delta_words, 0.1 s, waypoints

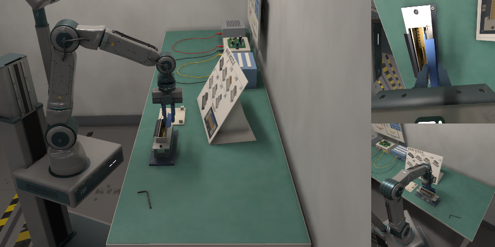R -100 771 1410, -1 100 -7, 100 0 -4, 19. Base. Camera 909, -2 49 87, 100 5 0

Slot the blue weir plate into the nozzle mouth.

R left 1 down 9 close 19 B500500500
